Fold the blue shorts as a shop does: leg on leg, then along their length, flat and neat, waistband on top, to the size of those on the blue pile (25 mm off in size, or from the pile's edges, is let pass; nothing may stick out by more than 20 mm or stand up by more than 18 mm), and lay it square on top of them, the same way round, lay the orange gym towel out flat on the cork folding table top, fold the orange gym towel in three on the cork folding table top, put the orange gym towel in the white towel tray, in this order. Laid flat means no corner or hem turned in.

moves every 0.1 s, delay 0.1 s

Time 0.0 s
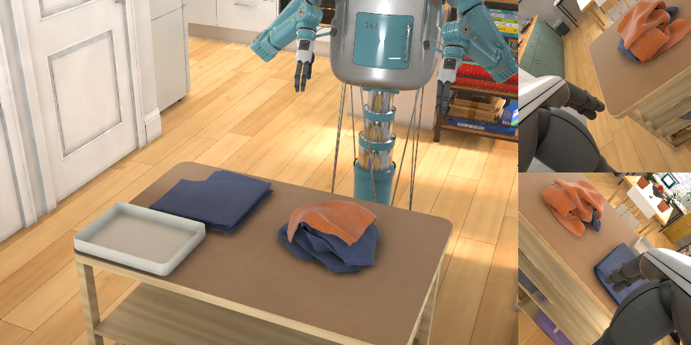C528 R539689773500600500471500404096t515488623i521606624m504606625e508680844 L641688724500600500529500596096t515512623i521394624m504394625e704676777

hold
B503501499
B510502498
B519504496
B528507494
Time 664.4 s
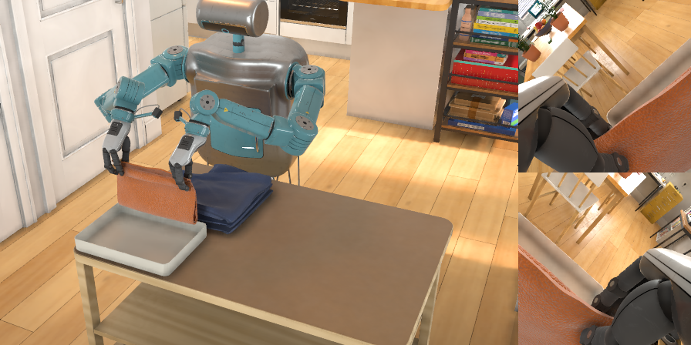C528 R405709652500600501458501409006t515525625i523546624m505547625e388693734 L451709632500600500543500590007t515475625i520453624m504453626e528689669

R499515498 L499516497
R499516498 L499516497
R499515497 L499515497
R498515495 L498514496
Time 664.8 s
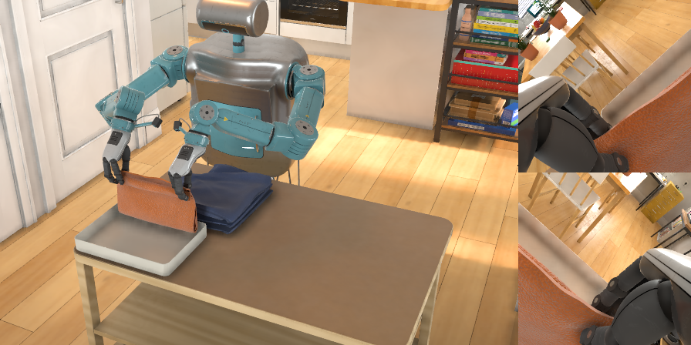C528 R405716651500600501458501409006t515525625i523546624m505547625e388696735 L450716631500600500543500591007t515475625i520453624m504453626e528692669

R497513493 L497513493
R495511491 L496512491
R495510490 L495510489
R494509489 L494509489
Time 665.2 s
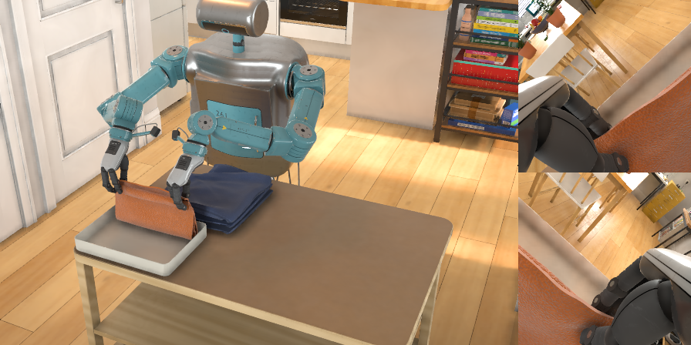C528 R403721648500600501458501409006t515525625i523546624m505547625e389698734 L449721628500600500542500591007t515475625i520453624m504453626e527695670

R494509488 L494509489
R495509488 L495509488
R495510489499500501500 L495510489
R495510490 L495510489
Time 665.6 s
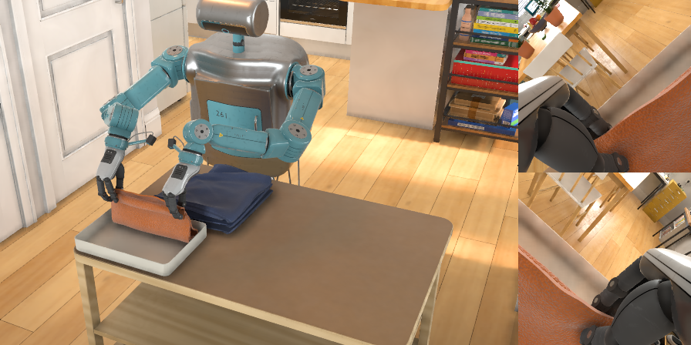C528 R401725643500600501458501409006t515525625i523546624m505547625e391698732 L447725623500600501542499591007t515475625i520453624m504453626e524695671

R495511490 L495511490
R495511490 L496511490
R495511490 L496511490
R496511490 L496511490
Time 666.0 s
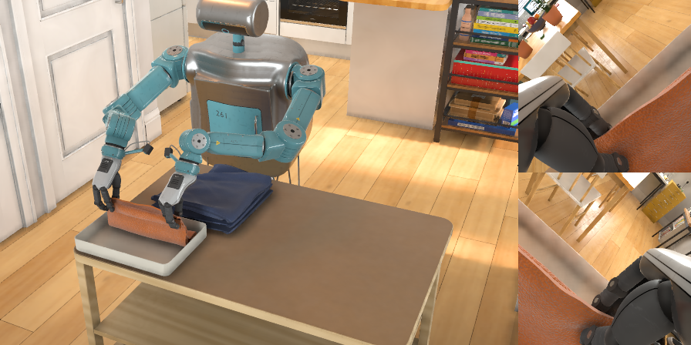C528 R399730639500600500458500409006t515525625i523546624m505547625e394698731 L445730618500600501542499591007t515475625i520453624m504453626e520696672

R496512491 L496512491
R496512491500500499500 L496513491500500500500
R495512491501500499500 L495513491501500499500
R496512492502500499500 L496512492502500499500
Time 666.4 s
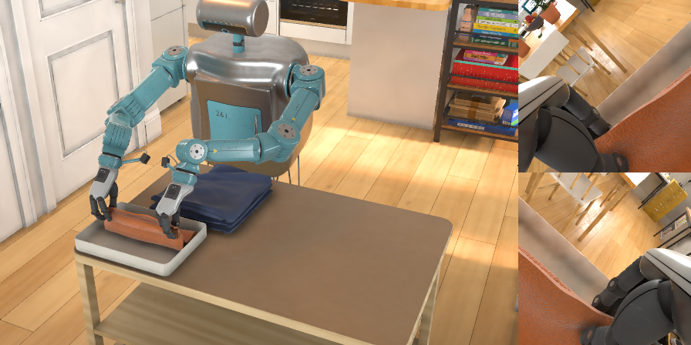C528 R397735635501600501457501410006t515525625i523546624m505547625e398698729 L443735615500600501543499590007t515475625i520453624m504453626e516696673

R496513493502500499500 L496512493502500499500
R497512493502500499500 L497511493
R497510494 L498510494501500500500
R498507496501500500500 L499508496501500500500
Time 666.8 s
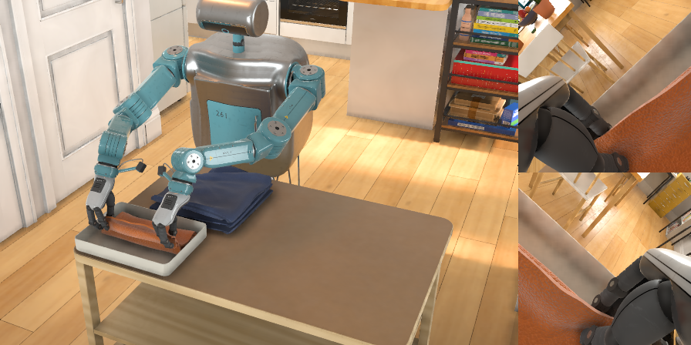C528 R396740632502600504458505410006t515525625i523546624m505546625e404695725 L441740612502600504543496590007t515475625i520453624m504453626e510695676

R499505498 L499505497
L499502499
R500501499
hold
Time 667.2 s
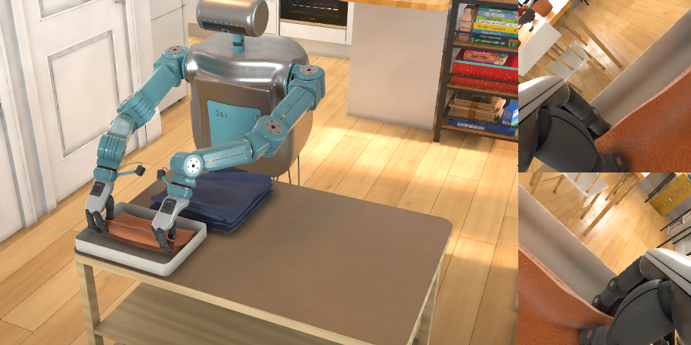C528 R395742631502600505458505410006t515525625i523546624m505546625e407694724 L441742611502600504543495590007t515475625i520453624m504453626e507694677

R500500500
hold
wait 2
Ri497493497m500496498 L500500499
R499500499t501512497i499500500m499502500 Lt501488497i501501499m500498499
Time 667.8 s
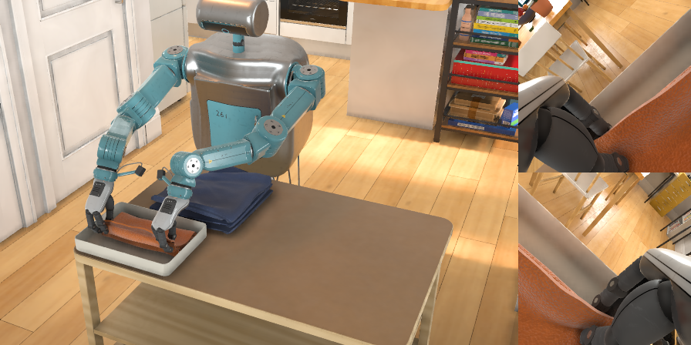C528 R395742631502600505458505410006t515525625i522546624m505546625e407694724 L441742611502600504542495590007t515475625i520453624m504453626e507694677

Rt500504499i500513502m499515501 L499500499t501496499i501487502m500486500
R500500499t500499500i500522502m500519501 Lt500501499i501479501m500481500
R499500498499500500500t500496500i499521500m501516499 L499500498t500504500i500478500m501484499
Ri499515498m501512499 L499499498499500500500m501488499
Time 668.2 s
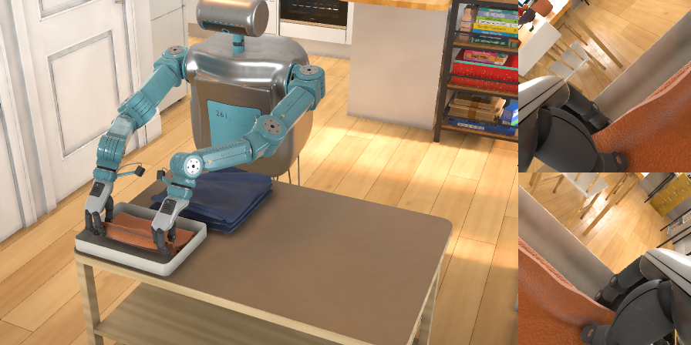C528 R395742631502600505458505410021t515526624i522563626m504562626e408693723 L441742610502600504542495590021t515474624i521438626m504437625e506693677

R500499498499500501500t500498500i500505499m500506500 L499499498i500495499m500494500
R500499498499500501500 L499500498499500500500t500501500i500501500m500498501
R499499497 L499500498499500501500
R499500498499500500500i500499500 L499500498
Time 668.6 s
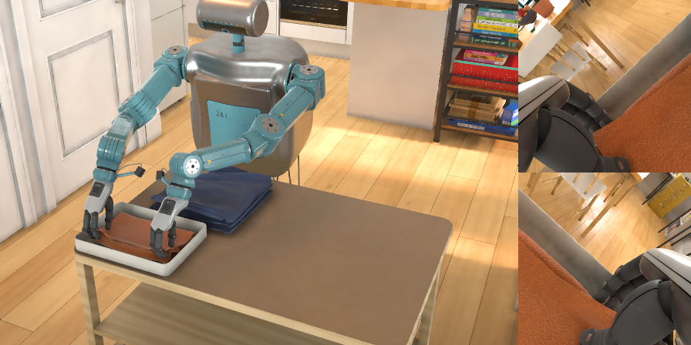C528 R395742630501600503457503410033t515523624i521571625m504570625e408693723 L440742609502600503542496590033t515477624i521429625m504429625e505693678

R500500498 L500500498499500500500
Re498497500 L499500499499500500500
R500499499499500501500 L499500499
R499500499
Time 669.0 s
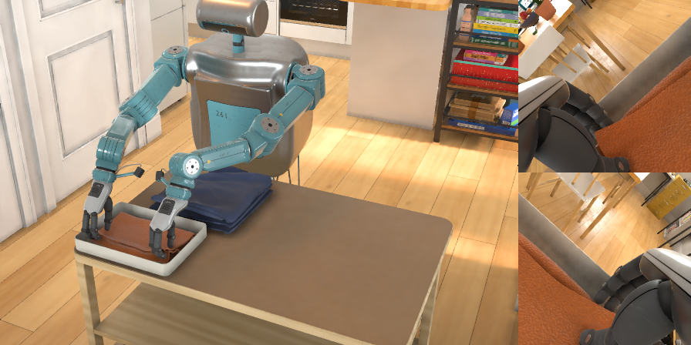C528 R395742629501600502458503409032t515523624i521571625m504570625e409692723 L440742609501600502542498591033t515477624i521430625m504430626e505693678

hold
hold
R500500500
hold
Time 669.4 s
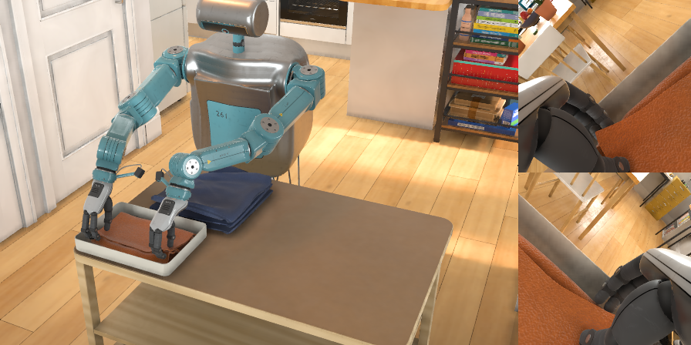C528 R394742629500600502457502410032t515523624i521571625m504570625e408692723 L440742608501600502542498591033t515477624i521430625m504430626e505693678

hold
R499499499499500500500 L500500498499500501500
R498499497498500500500 L499499497498500501500
R498498495497500501500 L498498495497500501500
R498496494496500502500 L497496494496500502500
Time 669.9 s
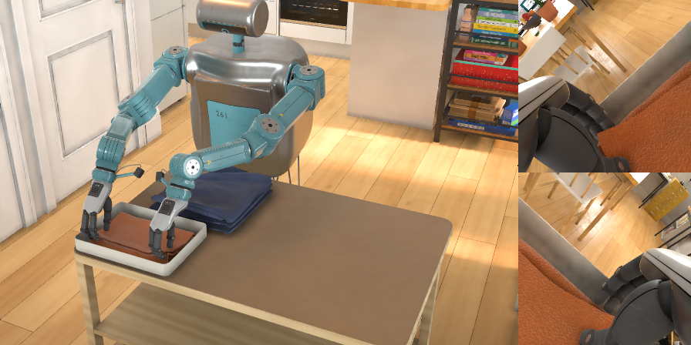C528 R394742628500600500457500410032t515523624i521571625m504570625e408692723 L440742608500600501542499591032t515477624i521430625m504430626e505693678

R498493494495500503500e494498502 L497493494495500502500
R498491496495500502500 L498490496495500502500
R498488498496500502500 L499488498496500502500
R499488499 L500488499
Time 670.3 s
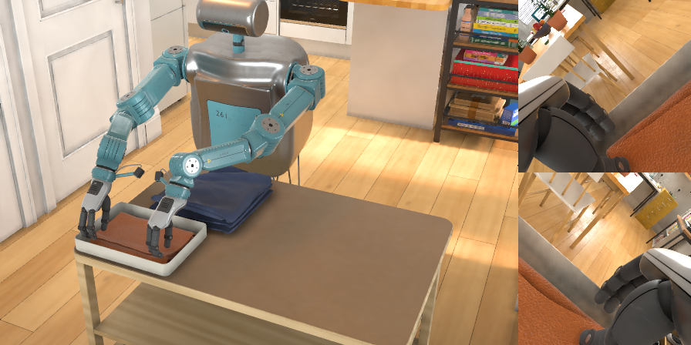C528 R393739625497600494458493410032t515523624i521571625m504570625e406691724 L438739605497600494542507590032t515477624i521430625m504430626e506693677

R500487499499500501500 L500487499498500501500
R500486500498500500500 L500486499498500501500
R500486501 L501487501
R500487502499500501500 L500486502499500500500e506494496
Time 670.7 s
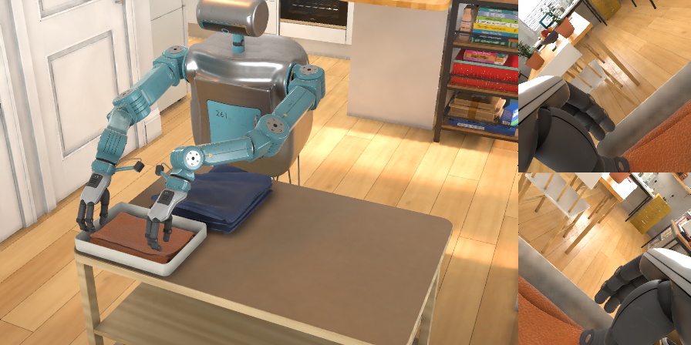C528 R393733625496599490458489410032t515523624i521571625m504570625e402690725 L438733605496599491542510590032t515477624i521430625m504430626e509692675

R501487502 L500487502499500501500e507494496
R501487502499500500500 L502487502499500501500
R501486503499500500500 L502487503
R502488504 L502487503499500500500
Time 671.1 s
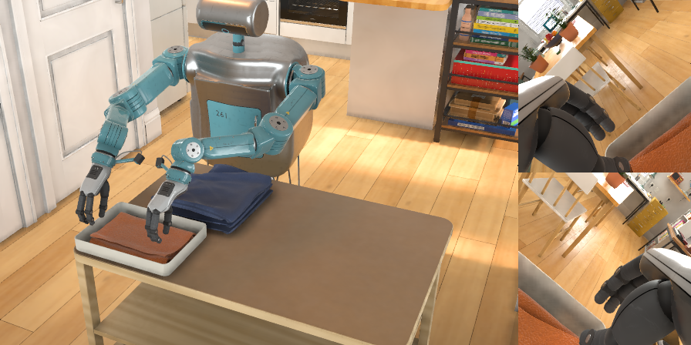C528 R393728626495599489458488410032t515523624i521571625m504570625e400689726 L438728606495599489542512590032t515477624i521430625m504430626e511691674

R502489503499500501500 L501489503499500500500
R501491503 L501491503
R501494503 L501494503
R501496502 L501496502
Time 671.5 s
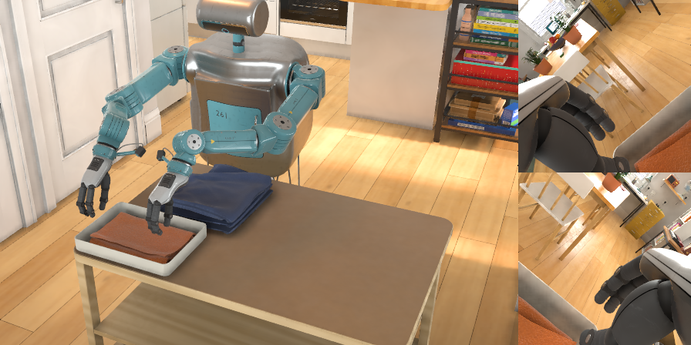C528 R394723627494599488458486410032t515523624i521571625m504570625e397688727 L439723607494599488542513590032t515477624i521430625m504430626e514690673

hold
R500499500 L500498500
hold
hold
